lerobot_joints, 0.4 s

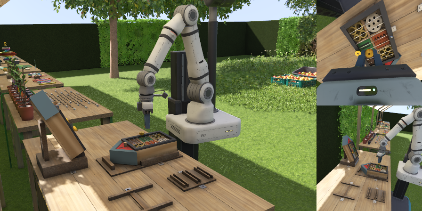R joints 74 9 135 -2 35 -150, 152 -336 152, -2 -1 -100, 98 -22 -1, 23. Torso joints 496. Base. Camera 1433 -757 594, -91 34 -25, 36 93 -2
{"j1.pos": 74.0, "j2.pos": 9.4, "j3.pos": 135.1, "j4.pos": -1.8, "j5.pos": 35.4, "j6.pos": -150.1, "grip.pos": 21, "t1.pos": 496.1, "forward.pos": 0.0, "left.pos": 0.0, "turn_left.pos": 0.0}

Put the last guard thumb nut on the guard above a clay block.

{"j1.pos": 62.7, "j2.pos": 10.7, "j3.pos": 131.9, "j4.pos": -1.3, "j5.pos": 37.3, "j6.pos": -162.9, "grip.pos": 0, "t1.pos": 496.1, "forward.pos": 0.2, "left.pos": 0.0, "turn_left.pos": 0.0}
